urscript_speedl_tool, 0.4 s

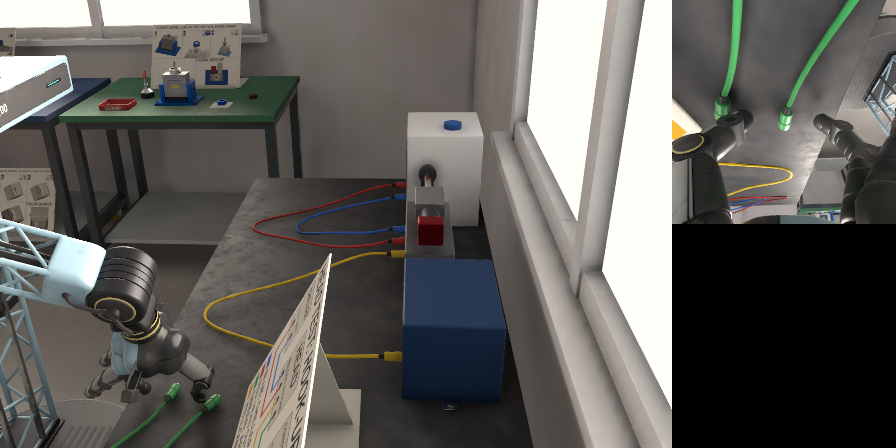R -303 723 885, 2 94 35, -98 -4 17, 74, tips 0 -50 176, 30 125 157, 0 47 178, -30 125 157. Camera 749, -2 43 90, 100 4 0

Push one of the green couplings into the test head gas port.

speedl(in_tool([-0.002, 0.012, 0.002, 0.00, 0.00, 0.00]), a=5)
rq_move(132)
set_thumb([0.000, 0.000, 0.000])
set_index([0.000, 0.000, 0.000])
set_middle([0.000, 0.000, 0.000])
set_ring([0.000, 0.000, 0.000])
